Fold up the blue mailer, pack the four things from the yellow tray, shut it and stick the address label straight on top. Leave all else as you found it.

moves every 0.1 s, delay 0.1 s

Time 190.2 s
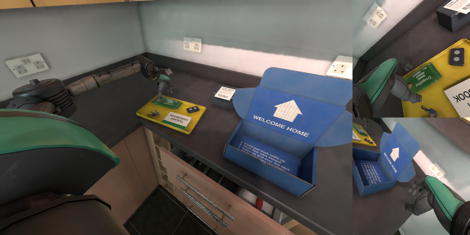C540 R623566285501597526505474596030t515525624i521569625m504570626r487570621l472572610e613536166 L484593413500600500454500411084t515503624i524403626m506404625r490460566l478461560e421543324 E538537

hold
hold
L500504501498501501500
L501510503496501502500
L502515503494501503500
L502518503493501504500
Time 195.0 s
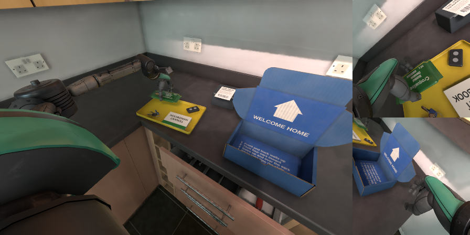C540 R623566285501597526505474596030t515525624i521569625m504570626r487570621l472572610e613536166 L485591411500600500453500412071t515498625i524411626m506412625r490458556l478459551e421543325 E538537

L531484463500503500500e494493497
L536483459e497493499
L537483458499502500500
L537486457499503500500
L538488457500503500500
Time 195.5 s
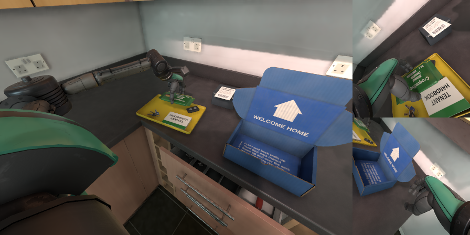C540 R623566285501597526505474596030t515525624i521569625m504570626r487570621l472572610e613536166 L501584392500600500449500414071t515498625i524411626m506412625r490458556l478459551e419541324 E538537

L538491457500503500500
L539493456499503500500
L539495456499503500500
L539496456
L538496457500502500500
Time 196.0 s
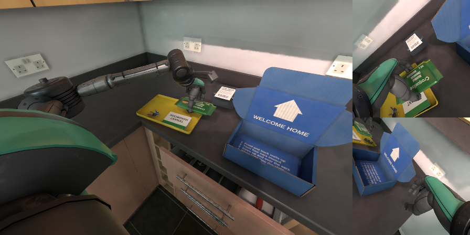C540 R623566285501597526505474596030t515525624i521569625m504570626r487570621l472572610e613536166 L521580370500600500445500416071t515498625i524411626m506412625r490458556l478459551e425543327 E538537

L538496457500503500500e529506511
L539496457500503500500
L541496458500503500500
L543498461
L546499464499502500500
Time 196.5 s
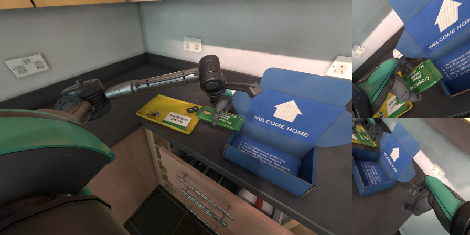C540 R623566285502597526505474596030t515525624i521569625m504570626r487570621l472572610e613536166 L541579349500600500442500419071t515498625i524411626m506412625r490458556l478459551e441548332 E538537

L547501466500502500500e551506504
L548501467500502500500e552503501
L547501467500502500500e552502497
L547502468500502499500e551503493
L540512472
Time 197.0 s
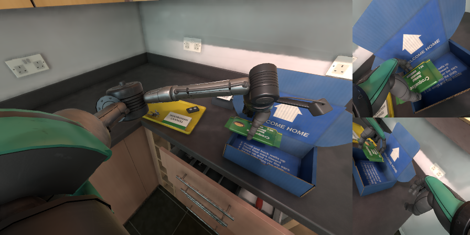C540 R623566285502597526505474596030t515525624i521569625m504570626r487570621l472572610e613536166 L565580332499600500439499421071t515498625i524411626m506412625r490458556l478459551e467551334 E538537

L531524478500501499500
L517536487500501500500
L506542495
L499542500
L498537500e494513497
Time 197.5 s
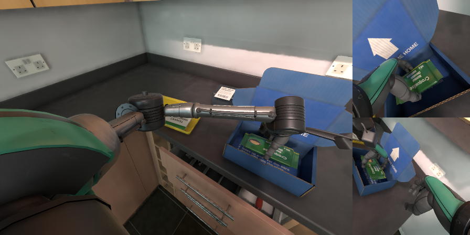C540 R623566285501597526505474596030t515525624i521569625m504570626r487570621l472572610e613536166 L576596324499600500438499421071t515498625i524411626m506412625r490458556l478459551e480557329 E538537

L499525500e496507498
L500516500
L500509500
L499507499
hold
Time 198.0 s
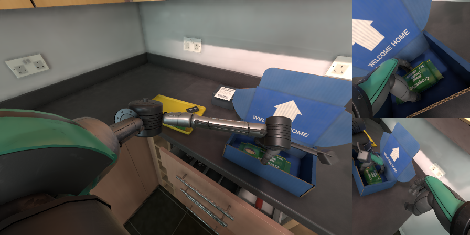C540 R623566285501597526505474596030t515525624i521569625m504570626r487570621l472572610e613536166 L576606324499600500438500421071t515498625i524411626m506412625r490458556l478459551e478561328 E538537

hold
L499502500t500495500i500502500m500503500
Lt500501500i500501500m500501500
Li500499500m500499500
Lt500501500i500498500m500498500
Lt500501500i500497500m500497500
Lt500502500i500496500m500496500
Lt500505500i500492500m500491500r500500503l500500502
Lt500503500i500491499m500490500r500501504l500501503
